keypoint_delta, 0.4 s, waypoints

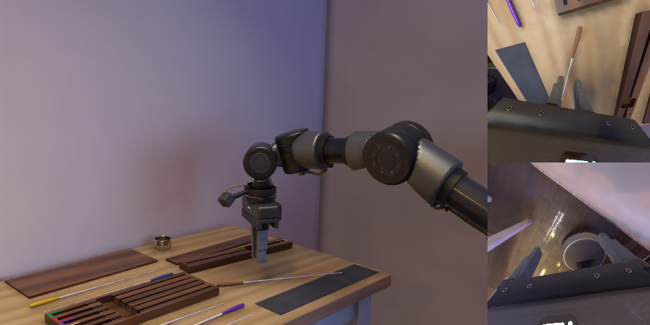R 758 430 1245, 0 100 0, 100 0 -2, 110. L 39 397 1150, 0 100 0, -31 0 95, 20. Camera 462, 0 17 99, 100 -1 0

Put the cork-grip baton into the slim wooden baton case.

L512552503500500501499500501
